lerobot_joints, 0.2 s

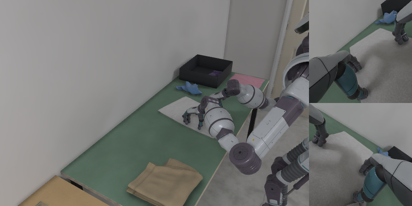R joints 33 10 -38 121 -14 -100 47, 573 -2 842, 0 -1 -100, 98 -21 1, 70, tips 21 13 153, 30 103 154, 6 103 154. L joints 43 52 -42 120 30 -66 41, 619 214 842, 2 -1 -100, -98 21 -2, 70, tips 21 -12 153, 30 -103 154, 6 -103 154. Torso joints 501. Base. Camera 24 1566 1905, 47 -71 -52, -84 -54 -2
{"right_j1.pos": 32.6, "right_j2.pos": 10.0, "right_j3.pos": -38.2, "right_j4.pos": 120.5, "right_j5.pos": -13.7, "right_j6.pos": -100.1, "right_j7.pos": 46.6, "right_grip.pos": 59, "right_thumb_x.pos": 21.4, "right_thumb_y.pos": 12.8, "right_thumb_z.pos": 153.0, "right_index_x.pos": 29.9, "right_index_y.pos": 103.1, "right_index_z.pos": 154.5, "right_middle_x.pos": 6.1, "right_middle_y.pos": 103.2, "right_middle_z.pos": 154.3, "left_j1.pos": 43.1, "left_j2.pos": 52.4, "left_j3.pos": -42.0, "left_j4.pos": 120.2, "left_j5.pos": 30.4, "left_j6.pos": -66.1, "left_j7.pos": 40.7, "left_grip.pos": 59, "left_thumb_x.pos": 21.1, "left_thumb_y.pos": -12.5, "left_thumb_z.pos": 153.0, "left_index_x.pos": 30.0, "left_index_y.pos": -103.2, "left_index_z.pos": 154.4, "left_middle_x.pos": 5.8, "left_middle_y.pos": -103.1, "left_middle_z.pos": 154.4, "t1.pos": 500.9, "forward.pos": 0.0, "left.pos": 0.0, "turn_left.pos": 0.0}

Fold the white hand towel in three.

{"right_j1.pos": 32.5, "right_j2.pos": 10.0, "right_j3.pos": -38.6, "right_j4.pos": 120.7, "right_j5.pos": -14.7, "right_j6.pos": -100.0, "right_j7.pos": 47.0, "right_grip.pos": 61, "right_thumb_x.pos": 21.3, "right_thumb_y.pos": 11.2, "right_thumb_z.pos": 153.1, "right_index_x.pos": 30.2, "right_index_y.pos": 103.0, "right_index_z.pos": 154.5, "right_middle_x.pos": 6.3, "right_middle_y.pos": 103.1, "right_middle_z.pos": 154.5, "left_j1.pos": 42.9, "left_j2.pos": 52.4, "left_j3.pos": -42.0, "left_j4.pos": 120.1, "left_j5.pos": 30.1, "left_j6.pos": -65.6, "left_j7.pos": 40.8, "left_grip.pos": 60, "left_thumb_x.pos": 21.2, "left_thumb_y.pos": -12.2, "left_thumb_z.pos": 153.2, "left_index_x.pos": 29.9, "left_index_y.pos": -103.1, "left_index_z.pos": 154.3, "left_middle_x.pos": 5.8, "left_middle_y.pos": -102.8, "left_middle_z.pos": 154.6, "t1.pos": 500.4, "forward.pos": -0.1, "left.pos": 0.1, "turn_left.pos": 0.0}
